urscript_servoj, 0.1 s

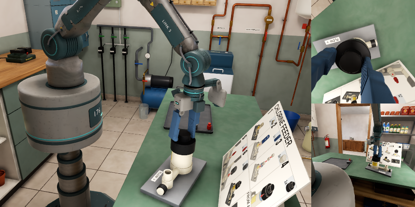R joints 22 44 94 0 41 31, 585 -223 950, 1 0 -100, 79 61 1, 57. Torso joints 262. Camera 576 -982 1386, -13 91 -40, 99 16 3
servoj([0.3825, 0.7701, 1.6356, 0.0024, 0.7238, 0.5345])
rq_move(93)
set_torso([0.262])

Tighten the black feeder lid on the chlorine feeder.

servoj([0.3783, 0.7527, 1.6765, 0.0086, 0.7033, 0.0721])
